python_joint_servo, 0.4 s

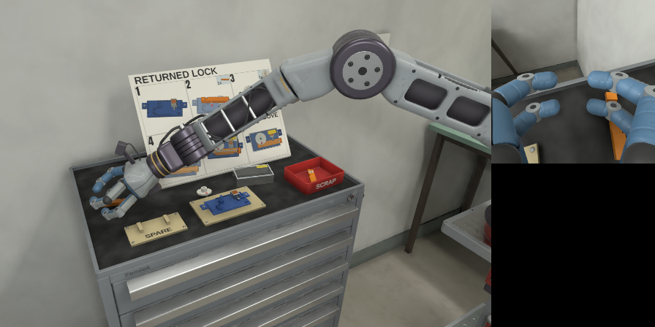R joints 38 64 63 -76 -20 153, 1018 -509 49, 84 -24 -49, -27 -96 0, 31, tips 18 -24 131, 18 23 130, -18 24 131, -18 -24 130. Torso joints 490. Base. Camera 1059 246 525, -42 -77 -48, -88 48 1
arm.servo_j([0.669, 1.110, 1.096, -1.320, -0.353, 2.679])
arm.gripper.move(0.031)
arm.move_thumb(0.018, -0.024, 0.131)
arm.move_index(0.018, 0.023, 0.130)
arm.move_middle(-0.018, 0.024, 0.131)
arm.move_ring(-0.018, -0.024, 0.130)
torso.move(0.490)
base.move(0.000, 0.000, 0.000)

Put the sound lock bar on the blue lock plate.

arm.servo_j([0.737, 1.188, 0.957, -1.512, -0.391, 2.859])
arm.move_thumb(0.018, -0.023, 0.131)
